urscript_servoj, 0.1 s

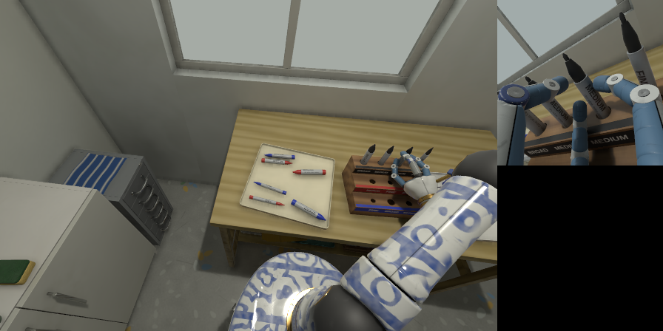R joints 42 58 -13 104 121 93 -7, 568 -297 160, 97 22 4, 14 -45 -88, 30, tips 0 -24 147, 22 13 146, -18 10 146. Torso joints 534. Base. Camera 14 161 751, 61 8 -79, 13 -99 0
servoj([0.7401, 1.0175, -0.2322, 1.8215, 2.1049, 1.6280, -0.1230])
rq_move(201)
set_thumb([0.000, -0.024, 0.147])
set_index([0.022, 0.013, 0.146])
set_middle([-0.018, 0.010, 0.146])
set_torso([0.534])
set_base([0.000, 0.000, 0.0000])

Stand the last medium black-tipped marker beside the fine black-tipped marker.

servoj([0.7405, 1.0050, -0.2335, 1.8249, 2.1017, 1.6236, -0.1153])
rq_move(185)
set_thumb([0.000, -0.028, 0.147])
set_middle([-0.025, 0.014, 0.147])
set_base([0.000, 0.000, 0.0004])
